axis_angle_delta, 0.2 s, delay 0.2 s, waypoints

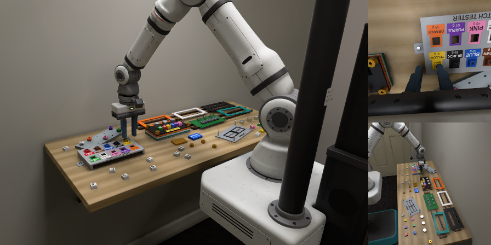R 559 183 47, 1 1 -100, 1 100 1, 28. Camera -328 664 498, 71 -59 -37, -63 -78 3

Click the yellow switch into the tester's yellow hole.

position: 0.0 0.0 -2.0; rotation: -0.47 -0.88 -0.01 0.6
